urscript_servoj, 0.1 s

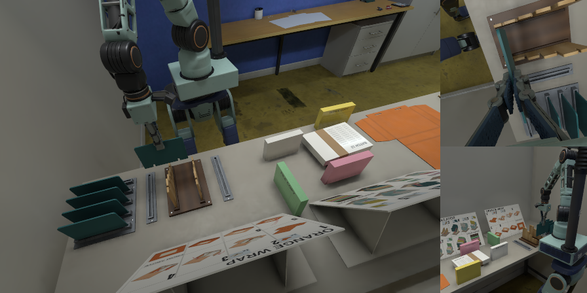R joints 57 18 24 126 -13 37 -110, 339 -224 186, 1 -1 -100, 100 -8 1, 3. Torso joints 414. Base. Camera 842 -151 638, -66 17 -73, 34 94 -8
servoj([0.9996, 0.3221, 0.4196, 2.1926, -0.2186, 0.6516, -1.9141])
rq_move(250)
set_torso([0.414])
set_base([0.000, 0.000, 0.0000])

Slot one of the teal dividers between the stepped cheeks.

servoj([0.9352, 0.3063, 0.4353, 2.2406, -0.2138, 0.6247, -1.8329])
rq_move(255)
